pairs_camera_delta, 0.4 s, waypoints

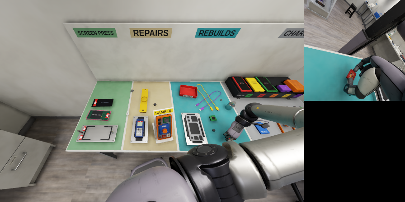R 435 207 583, 3 56 83, -69 61 -39, 11, tips 15 22 91, 15 55 92, 5 38 54, -8 35 48. Base. Head -21 55. Camera 628, 0 -57 -82

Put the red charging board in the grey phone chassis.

position x=-84 y=-14 z=-23 rotation rx=+8.2 ry=+18.0 rz=+15.4 grip=-11 thumb thumb_x=+0 thumb_y=+3 thumb_z=-1 index index_x=+1 index_y=-5 index_z=-2 middle middle_x=+0 middle_y=+0 middle_z=+0 ring ring_x=+0 ring_y=+0 ring_z=+0 | base forward=+0 left=+0 turn_left=+0.0
